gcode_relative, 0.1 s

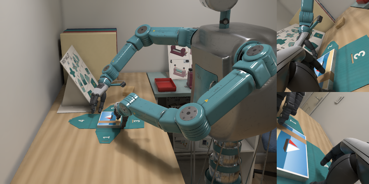R 562 -267 26, 22 26 -94, 61 71 34, 27, tips 15 18 124, 15 76 126, 7 44 75. L 475 -114 27, 6 -34 -94, -15 93 -34, 27, tips 15 -18 124, 15 -76 125, 6 -43 74. Base. Camera 685 1042 590, -23 -91 -34, -97 25 0

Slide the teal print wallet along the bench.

T1 G91 G1 X0.2 Y0.5 Z-0.3 A0.0 B0.0 C0.0 S27.7
T2 G91 G1 X0.2 Y0.5 Z0.0
